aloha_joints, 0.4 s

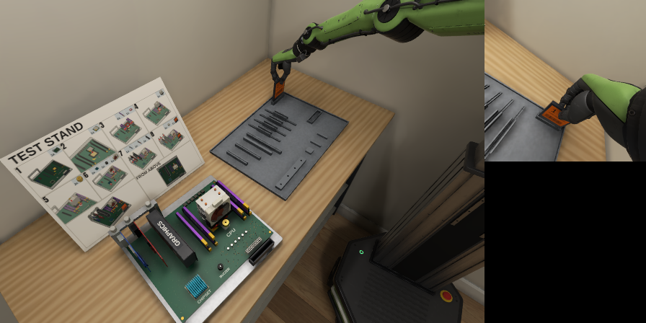R joints -57 51 19 20 136, -204 -752 100, 0 0 -100, -12 -99 0, 2, tips 15 39 125, 24 55 125, 7 55 126, -10 40 60. Torso joints 866. Base. Camera 637 -396 730, -53 -33 -78, -53 85 0
[-0.993, 0.882, 0.336, 0.344, 2.371, 0.02, 0.015, 0.039, 0.125, 0.024, 0.055, 0.125, 0.007, 0.055, 0.126, -0.010, 0.040, 0.060, 0.866, 0.000, 0.000, 0.000]

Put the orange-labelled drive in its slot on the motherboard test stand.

[-0.984, 0.879, 0.328, 0.347, 2.364, 0.00, 0.017, 0.059, 0.117, 0.022, 0.047, 0.122, 0.005, 0.045, 0.121, -0.010, 0.041, 0.057, 0.893, 0.000, 0.000, 0.000]
